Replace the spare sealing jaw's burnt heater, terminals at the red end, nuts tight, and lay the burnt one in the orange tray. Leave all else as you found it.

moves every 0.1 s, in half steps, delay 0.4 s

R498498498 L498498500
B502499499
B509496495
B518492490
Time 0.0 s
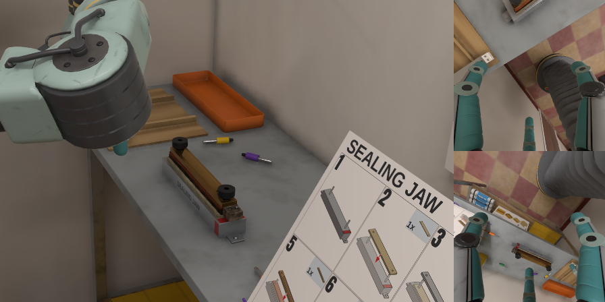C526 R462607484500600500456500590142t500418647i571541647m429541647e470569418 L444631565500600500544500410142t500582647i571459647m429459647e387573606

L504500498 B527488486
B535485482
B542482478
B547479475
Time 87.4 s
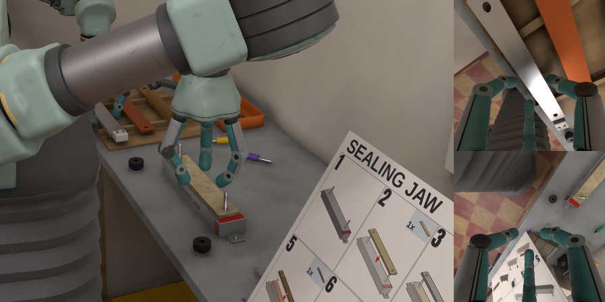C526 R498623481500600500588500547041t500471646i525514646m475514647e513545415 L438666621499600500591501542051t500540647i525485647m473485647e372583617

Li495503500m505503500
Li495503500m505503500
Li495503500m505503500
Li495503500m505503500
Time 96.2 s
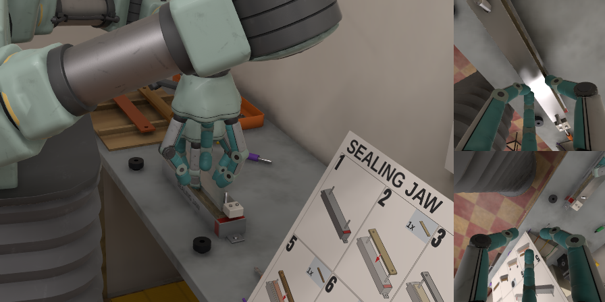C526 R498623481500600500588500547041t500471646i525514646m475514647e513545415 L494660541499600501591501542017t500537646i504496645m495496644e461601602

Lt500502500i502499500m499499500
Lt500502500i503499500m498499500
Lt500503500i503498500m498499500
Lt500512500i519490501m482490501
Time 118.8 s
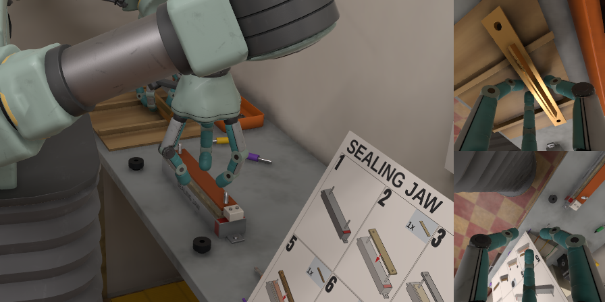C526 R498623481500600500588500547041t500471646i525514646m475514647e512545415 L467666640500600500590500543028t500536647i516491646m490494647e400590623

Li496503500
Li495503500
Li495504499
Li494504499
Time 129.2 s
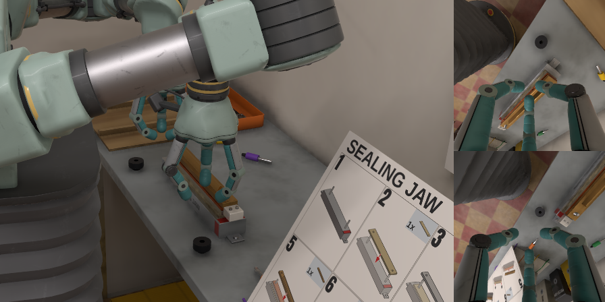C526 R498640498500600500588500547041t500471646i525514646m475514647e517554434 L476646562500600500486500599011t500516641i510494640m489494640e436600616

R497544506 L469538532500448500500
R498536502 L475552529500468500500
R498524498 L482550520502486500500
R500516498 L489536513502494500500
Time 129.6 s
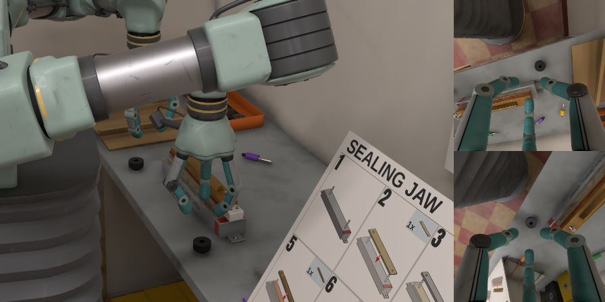C526 R498651505500600500588500547041t500471646i525514646m475514647e518563443 L468647569500600500432500574041t500529647i525486647m476485647e423601620

L494518505
L498506500
hold
hold
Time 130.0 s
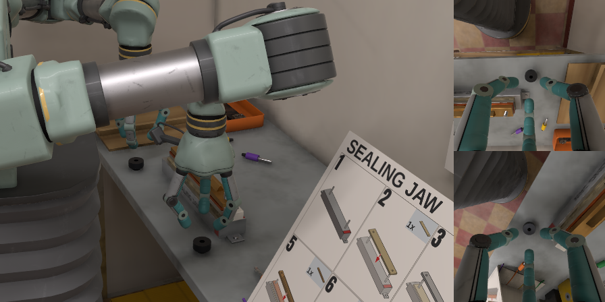C526 R498657506500600500588500547041t500471646i525514646m475514647e519568446 L464656574500600500419500559042t500529647i525485646m475485646e412603621

hold
R498508498 L498510498
R498522498 L498522498
R498542498 L498542496
R498552498 L498550496
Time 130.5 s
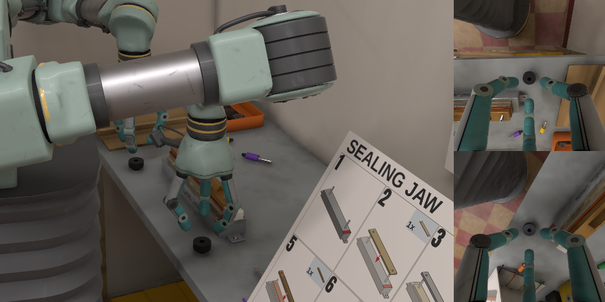C526 R498658506500600500588500547041t500471646i525514646m475514647e519569446 L464657575500600500419500558042t500529647i525485646m475485646e411604621

R498548498 L498548496
R498534498 L498534498
R498516498 L498516498500500500500
hold
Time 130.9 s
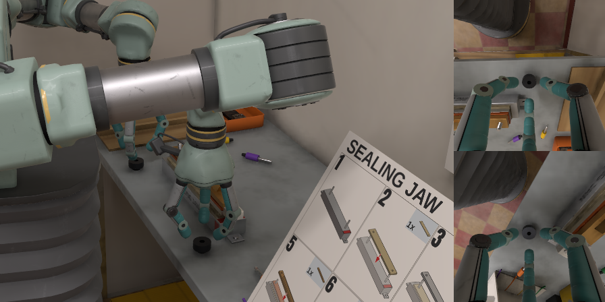C526 R498663506500600500588500547041t500471646i525514646m475514647e519571447 L463662575500600500419500558042t500529647i525485646m475485646e410605621

hold
hold
Rt500508500i493496500m508496500 Lt500491500i493504500m507504500
Rt500512500i490494500m511494500 Lt500487500i490506500m510506500
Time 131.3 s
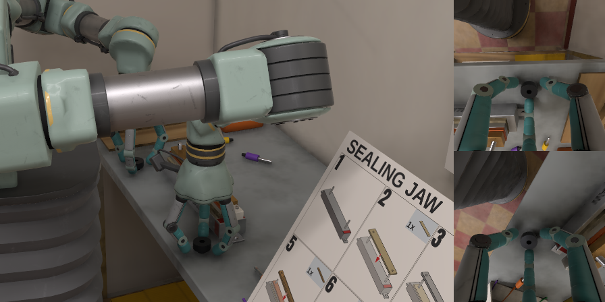C526 R498669506500600500588500547041t500471646i525514646m475514647e520576448 L463669575500600500419500558042t500529647i525485646m475485646e410608620

Rt500512500i490494500m511494500 Lt500487500i490506500m510506500
Rt500504500i497498500m502499499 Lt500494500i491505500
Rt500503497i496498497m506496496 Lt500496498i497502498m504503498
Rt500506495i491495494m510493493 Lt500491495i491506494m510506494
Rt500508496i490494494m511493494 Lt500486493i485509491m516510491
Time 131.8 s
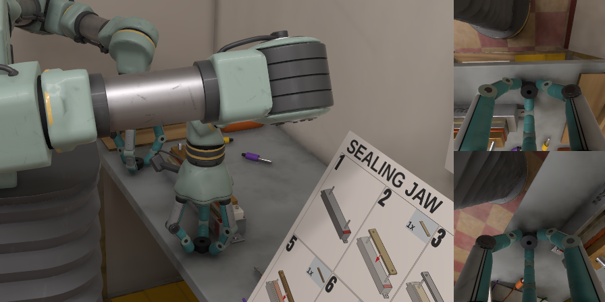C526 R498669506500600500588500547026t500479647i519511647m482511647e520576448 L463669575500600500419500558026t500520647i518489647m481489647e410608620

Lt500486493i483510490m517511490
Ri491496496
hold
hold
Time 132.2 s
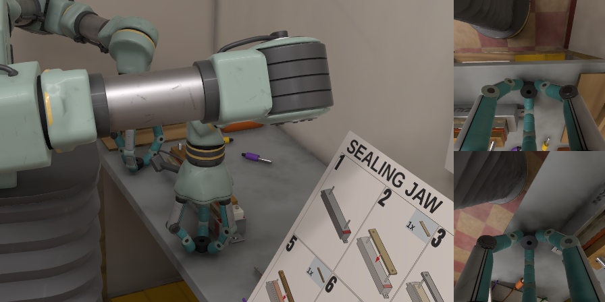C526 R498669506500600500588500547023t500480646i517510646m483510646e520576448 L463669575500600500419500558023t500518647i517490647m482489647e410608620

R500484498 L500484498
R500466498500496500500 L502466498
R502440502500488500500 L504436496500498500500e515472506
R502420504500478500500 L508414495
R505412511500472500500i491495496m510493495 L517408492500496500500
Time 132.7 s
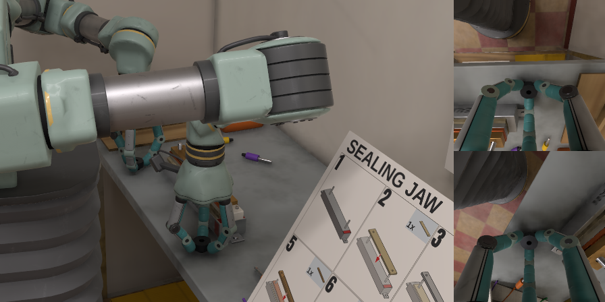C526 R498669506500600500588500547023t500480646i517510646m483510646e520576448 L463669575500600500419500558022t500518647i517490646m483490647e410608620

R508418519500470500500t500510496i489494495m512492494 L529418491500496500500
R516442538500468500500t500511495i488493494m514491493 L549446484500496500500
R526466555500468500500i487493493m514491492 L568470480500496500500
R532486571500470500500 L580490477500496500500
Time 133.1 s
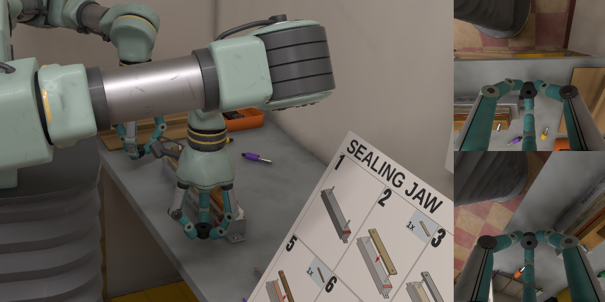C526 R498661507500600500585500553023t500480646i517510646m483510646e519570447 L464660575500600500418500558022t500518647i517490646m483490647e412605621

R534496571500472500500 L580498477500496500500
R527500557502478498500 L562500481500496500500
R516500536502486498500 L543498485
R508498517
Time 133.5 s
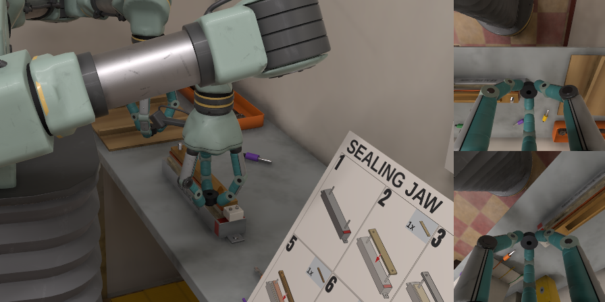C526 R501649513500600500573500568023t500480646i517509646m483509646e517562450 L472649573500600500417500556022t500518647i517490646m482490647e421603620

R500496504500498500500 L508496495
hold
hold
hold
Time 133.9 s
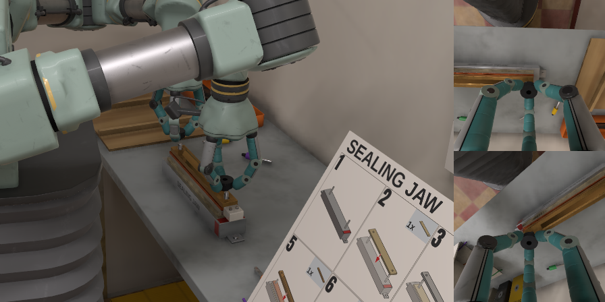C526 R506650524500600500563500578023t500480646i517509645m483509646e514564459 L484649570499600500416500554022t500518647i517490646m482490647e434605616

hold
hold
R500500496 L494498497
R500502496 L492500497
R500508498 L494506497
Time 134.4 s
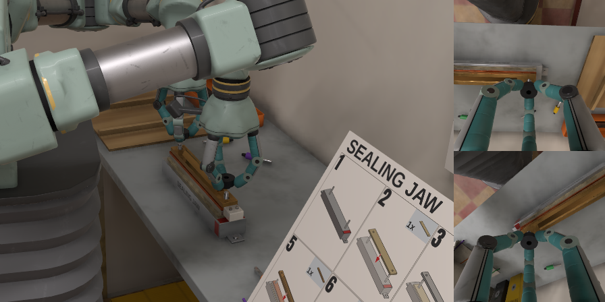C526 R507649525500600500562500578023t500480646i517509645m483509646e514564459 L485649570500600500416500554022t500518647i517490646m482490647e435605616

R498512498 L496510496
R498514498 L498512498i484509492
R498512496 L498510498
R500508498 L500508498
R500506498502508498500 L498506496502508500500
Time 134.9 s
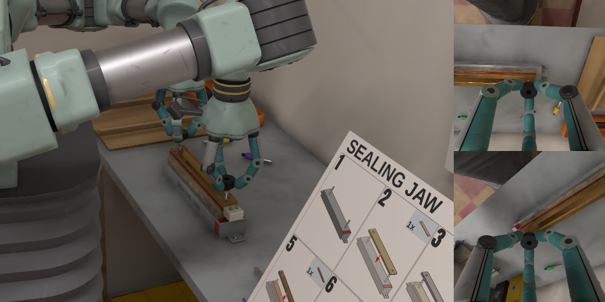C526 R507650524500600500562500578023t500480646i517509645m483509646e514564459 L484650569500600500416500554022t500518647i517490646m482490647e434605616

R498504498502548498500t500512495 L500504498502550498500
R498500498502596500500 L498500498500598500500
R498500498500634502500 L498498498500634500500
R498500498500646502500 L500498498500644500500i486510492m518509491
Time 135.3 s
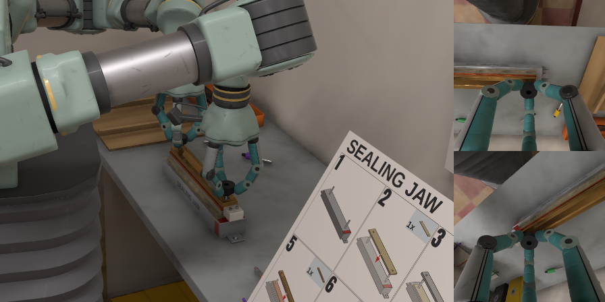C526 R507653524500600500562500578023t500480646i517509645m483509646e514566460 L484652569500600500416500554022t500518647i517490646m482490647e433607616

R498500498500648500500 L500498498500648500500
R498500498500648500500e506526497 L500498498500648500500
R498500498500648500500 L500498496500648500500
R498500498502648500500 L500498496500648500500
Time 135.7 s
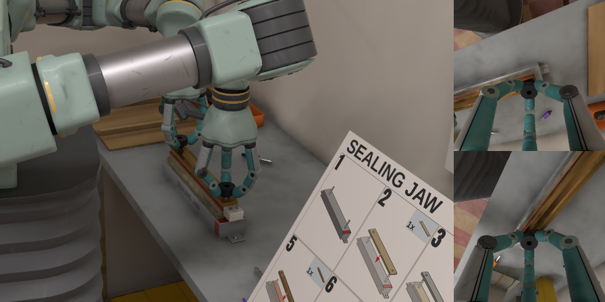C526 R507653524500600500591500543022t500480646i517509645m483509646e515568459 L484653570500600500449500586022t500518647i516489646m482490647e433604616

R498500498502648500500 L500498496500648500500
R498500498500648500500 L500498496500648500500
R500500498500648500500 L498498496502648500500
R500500498500650500500 L497498494502648500500
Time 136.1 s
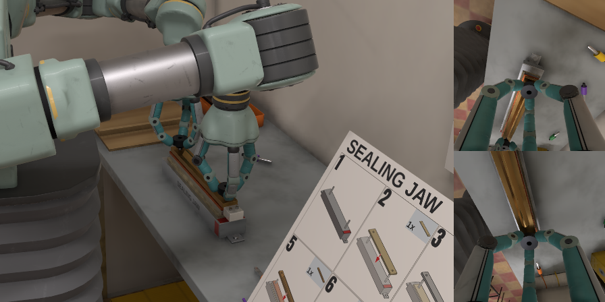C526 R507653524500600500590500456022t500481646i517510645m483510646e516571459 L485653570500600500535500594022t500518647i516490646m482490647e433598617

R500500498500650500500 L497498494500648500500
R498500498500648500500 L497498494500648500500
R498500498500648500500e504538498 L498498496500648500500
R498500498500648500500 L496498496500650500500
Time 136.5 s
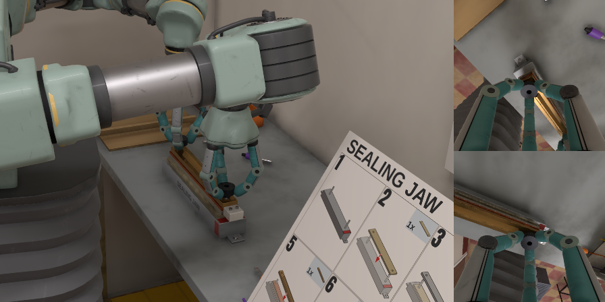C526 R507654524500600500521500402022t500481646i517510645m483510646e517574458 L485653570500600500595500531022t500518647i517491646m483490646e434593618

R500500498500648500500 L496498496500650500500
R498500498500648500500i487492494m513489493 L498498496500648500500
R498500498500648500500 L498498498500648500500
R498500498502650500500 L498498498502648500500i483509491m516510491
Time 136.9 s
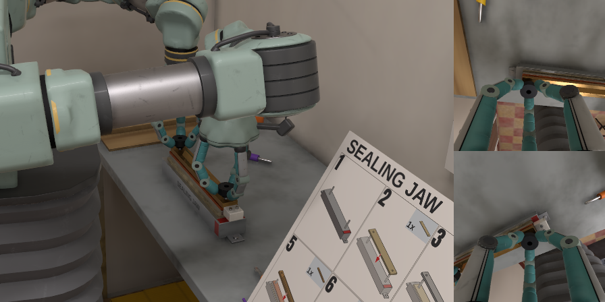C526 R507654525500600500437500423022t500481646i517510645m484510646e517579457 L485653569501600500583500445022t500518647i518491646m483490646e435589618

R500500498502650500500 L498498498502648500500
R500500496500648502500 L498498498500648500500e506470497
R498500498500648502500 L498498498500648500500
R498500498500648502500t500511494i486494494m512489493 L498498498500648500500
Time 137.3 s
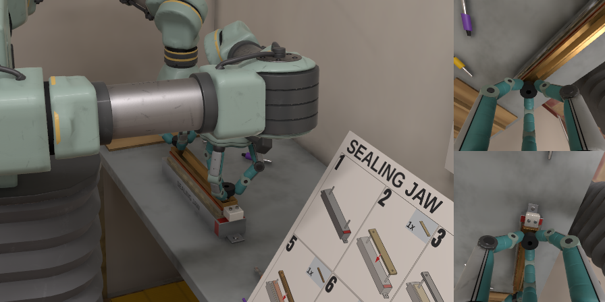C526 R507654525500600500400500501022t500481646i518509646m484510646e518585456 L485653569500600500508500400022t500518647i518490646m483489646e435585618

R498500498500648500500 L500498498500648500500
R498500498500640500500 L500498498500640500500
R498500498500598500500 L500498498500598500500
R500500498500552500500 L500498496500550500500
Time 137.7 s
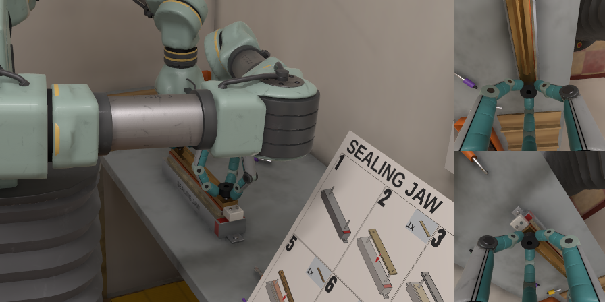C526 R507654524500600500439500579022t500481646i518509646m484510646e518591455 L485653569500600500427500431022t500518647i517490646m483490646e435580618

L500498496
hold
hold
R498496496502448500500t500510496i490496496m510493495 L500496496502450500500t500490495i489507494m514507493
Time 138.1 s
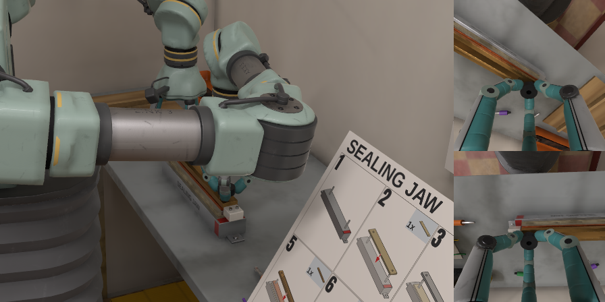C526 R507654525500600500517500599022t500480646i517509645m483509646e517598455 L485653569500600500400500506022t500518647i517490646m483490646e436577617

R498492498502398500500t500503499i497498499m503498499 L500492498500400500500t500496498i496503498m505502498
R500492498500360500500t500499500i501500500m500501500 L500492496500362500500t500501500i500499500m499500500
R500492498500352498500t500498500i502500500m499501500 L498492498500352500500t500502500i501498500m498500500
R500494498500352498500t500497500i503501500m498502500e502462502 L498494496500352500500t500503500i502498500m497499500
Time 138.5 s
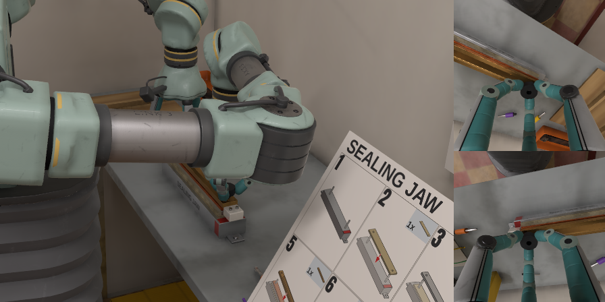C526 R507654525500600500524500597022t500480646i517509645m483508646e517598455 L485653569500600500401500513022t500518647i516490646m482490647e436576617

R498496496500352498500t500497500m497502500 L498496498500352500500t500503500i503497500m496499500
R498498496500352500500t500498500i502500500 L498498498500352500500t500506500i505497500m495498500
R498496498500352500500 L498496498500352500500i503498500m497498500e500520500
R498496498500352500500i501501500m498502500 L498498498502352500500i502499500
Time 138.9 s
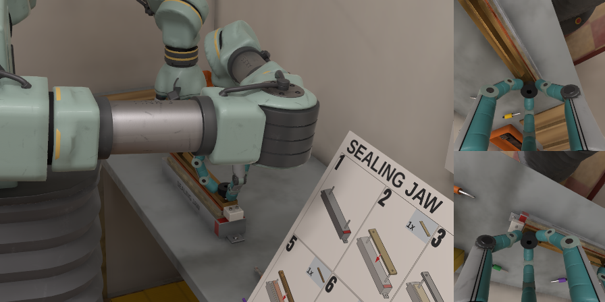C526 R507653525500600500456500590027t500478646i519511646m482509646e518592455 L485653569500600500415500447027t500520647i518490647m481488647e436579617

R498498496500352500500t500499500i501501500m498503500 L498498498500352500500
R498498496500352498500 L498498498500352500500
R498498496500352498500 L500496498500352498500
R500498500500352498500i501501500 L504498502502350500500
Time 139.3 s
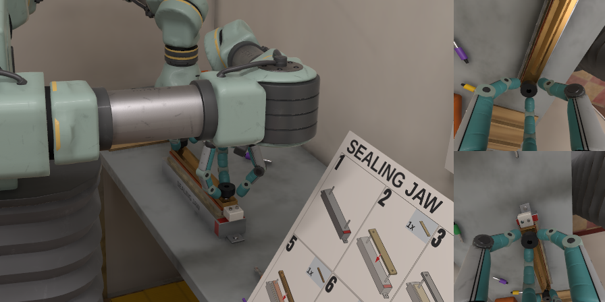C526 R507653525500600500402500521032t500475646i521511646m479510646e518585455 L485653569500600500488500401037t500526647i522487647m477487647e435584618

R500498500500352500500t500499500 L502500498500350500500
R500498498500352500500i501501500 L500498496500352500500
R498496496500352500500 L498496496500352500500
R497496494500352500500e496486504 L496496496500352500500
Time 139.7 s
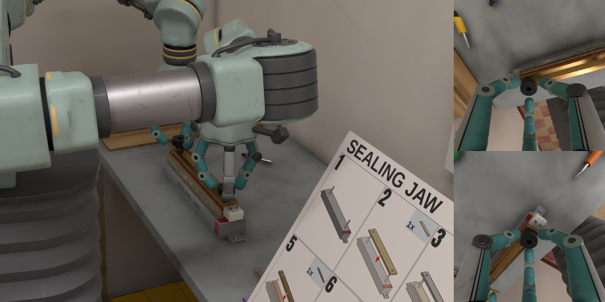C526 R507653524501600500422501437035t500474646i522512646m477513646e518579456 L484652569500600500570499429038t500527647i523486647m476486647e434588618

R498496496500352500500 L498496496500352500500e504522496
R498498496500352500500 L498498498500352500500
R496498498500352500500 L498498498500352500500
R498500496500352498500t500499501 L498500498500352500500
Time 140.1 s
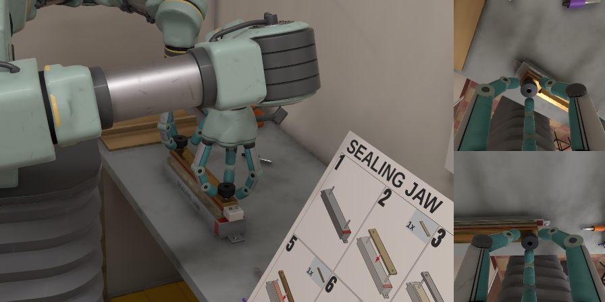C526 R507653525500600500501500400036t500474646i523513646m477513646e517574458 L485653569500600500599500511038t500527647i523486647m476486647e434592618

R500498498502352500500 L498500496500352500500
R500500498500352500500 L500500498500352500500
R498498498500368500500t500504500i497498500m503499500 L500498498500368500500t500495500i497502500m504502500
R498498498500450498500t500512500i490494501m510495501 L500496498500452500500t500487500i490506500m511506500
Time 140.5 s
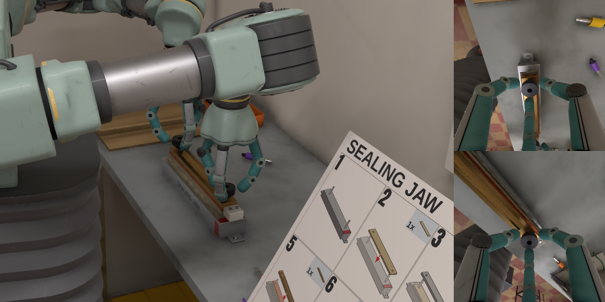C526 R507653524500600500579500439037t500474646i523513646m477513646e516571458 L485653569501600500553500585038t500527647i523486647m477486647e433597618

R498496496500546500500t500512500 L498496496500548500500t500487500i490506500m511506500
R498498496500620500500t500506500i495497500m505497500 L498496496500620500500t500498499i498502499m503502499
R500498498502644502500t500504497i495497496m506495496 L500498496500644500500t500496496i496503496m506504495
R500500498502648500500t500509494i488494492m511491492 L500500496500648500500t500491494i491506494m513506492
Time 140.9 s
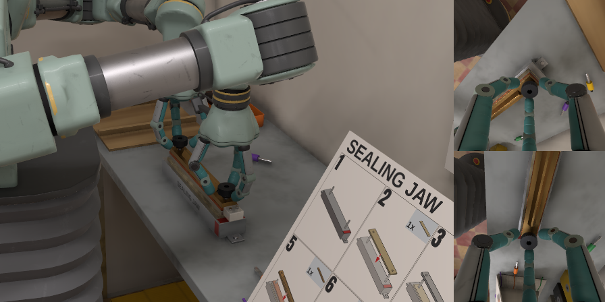C526 R507653525500600500598500522036t500473647i523513646m477513646e515568459 L485653569500600500468500595037t500526647i523486647m477487647e433602617

R500498498500648500500t500512493i484492490m515489490e506526495 L500498498502648500500t500486493i486508492m517508491
R498496498500648500500i486493492 L498496496502648500500m515508492
R498496498500648500500m514490491 L498494496502648500500
R498496498502648500500 L498494496500648500500
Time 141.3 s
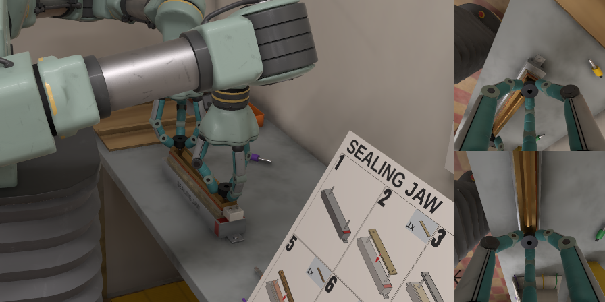C526 R507653524500600500597500477024t500480648i518510648m483511648e515569459 L485653569500600500514500599025t500521647i517490646m481490647e434599617

R498496498502650500500 L498494496500648500500
R498496498502650500500 L498494496500648500500
R498496498500648500500 L498494496500648500500
R498494498500648500500 L498494496500648500500
